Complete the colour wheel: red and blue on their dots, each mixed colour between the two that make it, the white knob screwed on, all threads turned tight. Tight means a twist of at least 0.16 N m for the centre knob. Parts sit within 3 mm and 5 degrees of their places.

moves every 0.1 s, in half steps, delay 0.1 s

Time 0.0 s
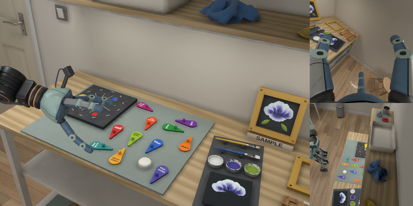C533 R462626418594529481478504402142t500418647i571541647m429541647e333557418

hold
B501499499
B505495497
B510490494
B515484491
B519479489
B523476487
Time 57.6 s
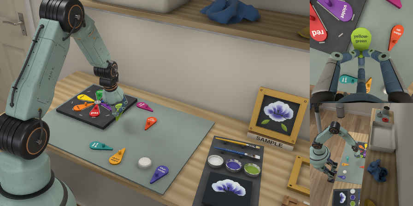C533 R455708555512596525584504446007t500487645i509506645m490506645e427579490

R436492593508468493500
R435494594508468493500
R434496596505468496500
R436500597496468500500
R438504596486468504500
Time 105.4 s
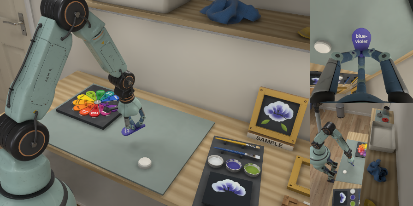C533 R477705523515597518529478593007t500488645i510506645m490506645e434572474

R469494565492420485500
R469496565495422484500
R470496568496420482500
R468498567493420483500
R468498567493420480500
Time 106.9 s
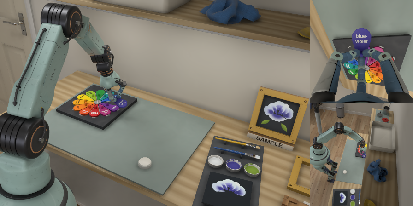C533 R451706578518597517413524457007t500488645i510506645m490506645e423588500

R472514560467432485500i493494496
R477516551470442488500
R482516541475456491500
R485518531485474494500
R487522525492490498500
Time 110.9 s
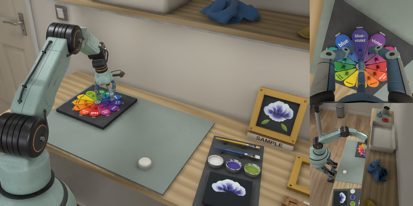C533 R443714591517599504447512416050t500466647i529517646m472516646e420606515

R545478392536538513500
R549486385527540513500m498501500
R549494385517540511500
R551498386509540509500
R551498386500540509500
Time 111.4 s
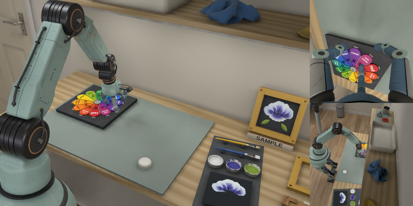C533 R455708564512596526421525444073t500455646i538522646m462522646e427582494

R551500386495540509500
R551504386493540508500
R550508388493538508500
R550508391493538508500
R551510389490538510500
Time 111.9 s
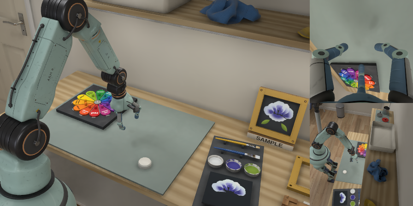C533 R468708536513597521405519474073t500455646i538522646m461522646e432575481

R552514387486540513500
R552518387483540514500
R551522394482538515500
R543524409487532516500
R534524430492526511500
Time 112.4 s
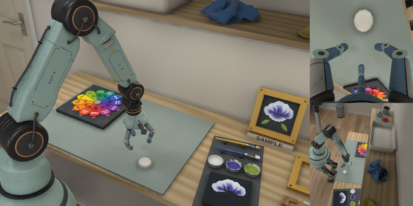C533 R483713502506600505401505513073t500455646i538522646m461522646e442575473

R523522453494514506500
R516520470495506504500
R508518481
R504512493
R501508498
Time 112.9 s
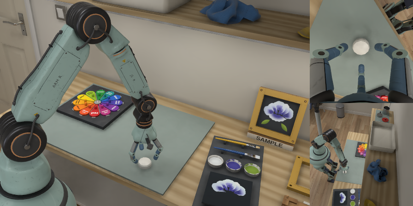C533 R489718489500600501403499526073t500455646i538522646m461522646e450579470

hold
hold
hold
R500512500500514500500t500505500i496497500m504498500
R502524501500528500500
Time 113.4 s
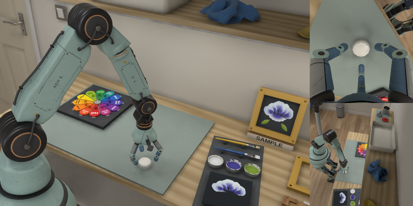C533 R489719489500600500404500527073t500455646i538522646m461522646e451580471

R502530501500528500500m504497500
R500528500500522500500t500504500i496498500m504497500
R500520500500514500500t500504500i496498500m504498500
R500512500500508500500t500504500i496498500m504498500
R500506500t500504500i496498500m504498500
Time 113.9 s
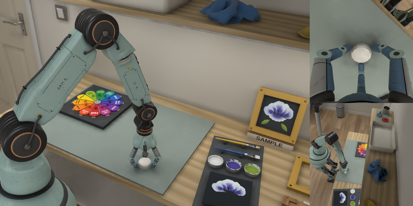C533 R489726489500600500411500546059t500463646i532519646m467519646e455584473

Rt500504500i496498500m504498500
R500502500t500504500i496498500m504498500
Rt500504500i497498500m504498500
Rt500499500i501500500m504498500
Rt500503499i495497498m505497498
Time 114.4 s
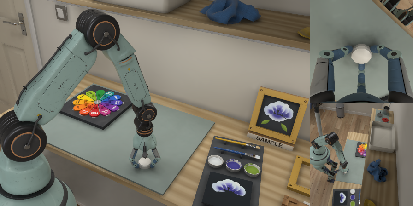C533 R489727489500600500412500547050t500467646i529517646m471517647e456585474

R500500500t500509497i488493496m511493496
Rt500514496i482490494m516491494
R500498500i484491494m515491494
R500484500
R497470505500498500500
R486460522501490498500
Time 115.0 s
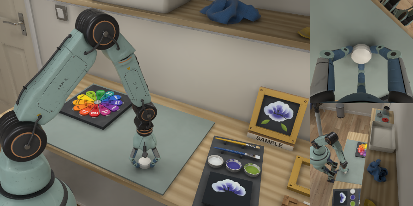C533 R489726489500600500412500547046t500468646i527516646m473515646e455584473

R472456544502478496500
R458458568505464491500
R447464589509452487500
R440472597512452486500
R440476597512452486500
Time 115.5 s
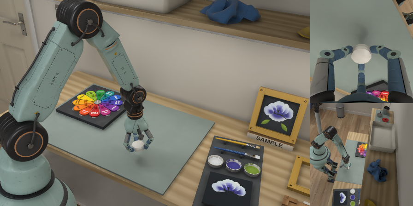C533 R480715504506600505403505522046t500468646i527516646m473515646e442576475

R440482597510452490500
R439484599509454491500
R439488603507454490500
R439490603505454491500
R440492602506454494500
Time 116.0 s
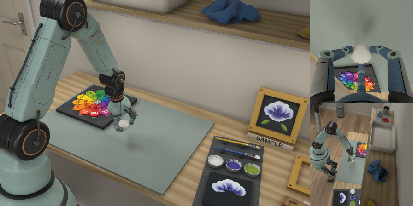C533 R465710529512598517403515483046t500468646i527516646m473515646e431574481

R439492603506454494500
R437496603504456493500
R440498602502456492500
R440502602497456494500
R439504603490456497500
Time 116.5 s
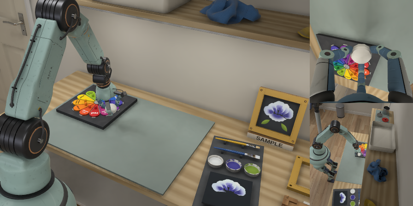C533 R447708560510596524423523440046t500468646i527516646m473515646e424580492

R440508606479454500500
R444510604473454504500
R453514586473462504500
R465516565477472504500
R476516544486486504500
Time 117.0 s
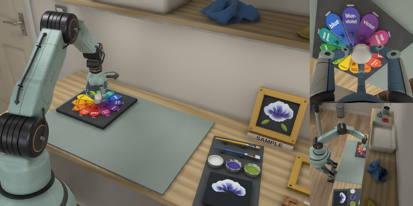C533 R431711587502600507454507411046t500468646i527516646m473515646e418599511

R486516526495496502500
R492514514
R496510507
R498506504
hold
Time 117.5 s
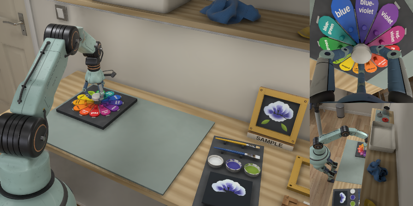C533 R427715594501600500460500408046t500468646i527516646m473515646e416610518

hold
hold
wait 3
R501504498
R501510498
R502510501
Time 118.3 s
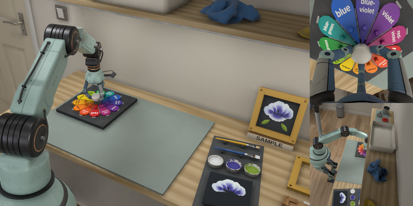C533 R427715594501600500460501408046t500468646i527516646m473515646e416610518

R502506501i486490494
R500504500
R498504499
R500504500
R500506500
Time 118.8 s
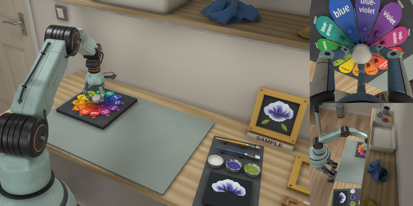C533 R427717594501600500460501408046t500468646i527515646m473515646e416611518

R500506500
R500506500
R500506500
R500506500
hold
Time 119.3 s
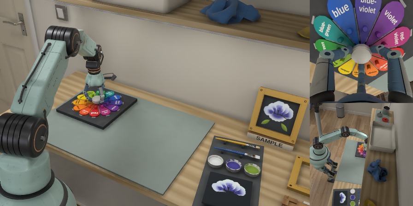C533 R427719594501600500460501408046t500468646i527515646m473516646e417612519

hold
hold
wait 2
R500500500500522500500
R500502500500548500500
R501502498500574500500
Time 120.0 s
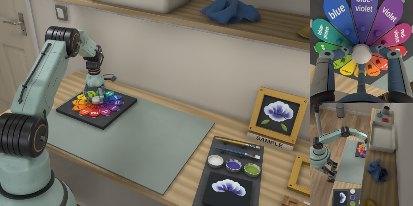C533 R427719594501600500454500411046t500468646i528515646m473516646e417612519

R503502499500596500500
R502502501499604502500
R501502498499606502500
R501502498500606500500
R501502498500608500500
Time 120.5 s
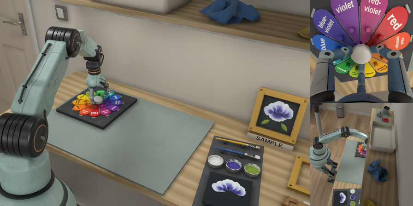C533 R427719594500600500403500478046t500468646i527515646m473516646e417613519

R501502498500608500500
R501502498500606500500i485491495
R501502498500606500500
R501502498499608502500
R501502498499608502500
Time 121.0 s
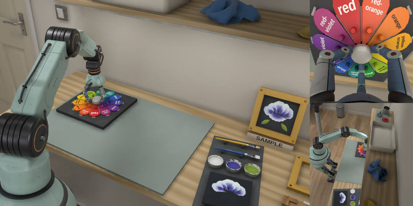C533 R427719594501600500438501578046t500469646i528516646m474516646e416613519

R499502497500606500500
R498502499500608500500i484491494m513489494
R498502499500608500500
R500502500500608500500
R500502500502608501500
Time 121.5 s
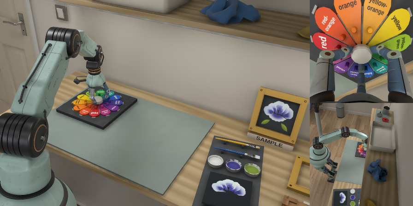C533 R427720594500600499534501594046t500469646i527516646m473516646e417613519

R501502498503606499500
R500502500500608500500
R500502500500606500500
R500502500500606500500
R500502500500606500500
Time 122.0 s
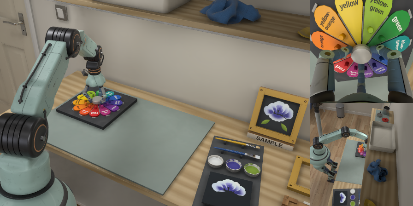C533 R427720594500600500598500521046t500468646i527516646m473515646e417613519

R500502500500608500500
R500502500501608498500
R500502500501606498500
R500502500500608500500m514491495
R500502500500604500500
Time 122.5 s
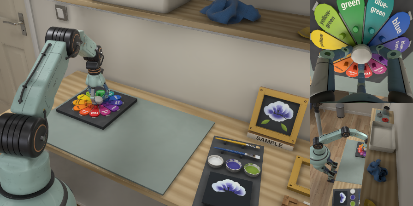C533 R427720594501600500569499427046t500468646i527516646m473515646e417613519

R500502500500592500500
R500502500500578500500
R500502500500544500500
R500502500501514498500
hold
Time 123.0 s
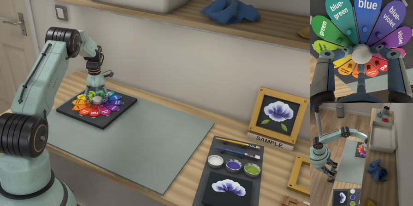C533 R427720594500600500510500401046t500468646i527516646m473515646e417613519

hold
R500502500500496500500t500509497i489493496m511493496
R500502500500494500500t500503499i496498499m504498499
R500502500500494500500t500499500i501500500m499501500
R500502500500490500500t500497500i503501500m498502500
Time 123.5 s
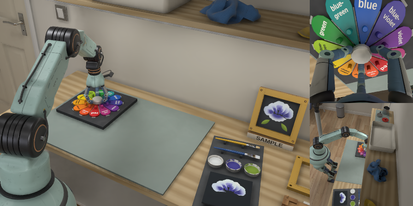C533 R427720594501600500512500401048t500467646i527516646m472515646e417613519

R500502500500468500500t500496500i504502500m497502500
R500500500500442500500
R500500500498418499500m497502500
R500500500498402499500t500499500i502501500
R500498500500396500500
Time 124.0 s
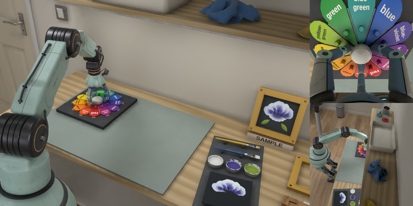C533 R427720594501600499559499419057t500463646i531518646m469518646e417613519

R500498500500396500500t500499500
R500498500500398500500
R500498500500394500500
R500498500500392500500
R500498500498394499500
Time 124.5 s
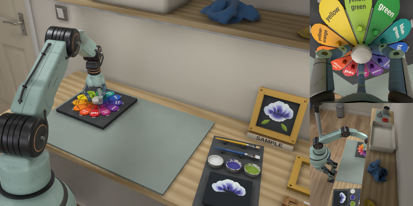C533 R427719594501600500600499506059t500462646i533519646m468519646e417612519

R500498500498394499500
R500498500500394500500
R500500500500394500500
R500500500498396499500
R500500500498394499500
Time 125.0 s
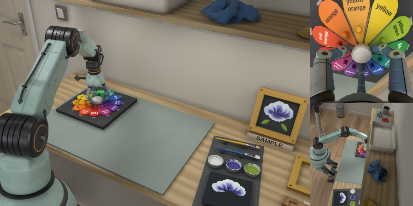C533 R427719594501600500549499587059t500462646i533519646m468519646e417612519

R500500500500396500500
R500500500500396500500
R500500500498394499500
R500500500498392499500
R500500500500396500500
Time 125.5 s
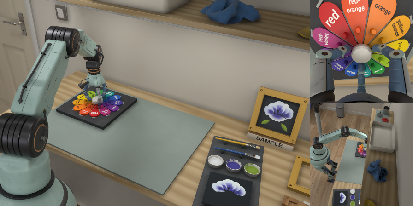C533 R427719594501600500452501588059t500462646i533519646m468519646e416612519

R500500500500396500500
R500500500498394499500
R500500500498394499500
R500500500500396500500
R500500500500396500500
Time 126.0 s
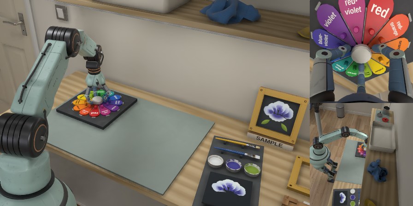C533 R427719594501600500400501507059t500462646i533519646m468519646e417613519

R500500500500394500500
R500500500500394500500
R500500500500400500500
R500500500500412500500
R500500500500434500500
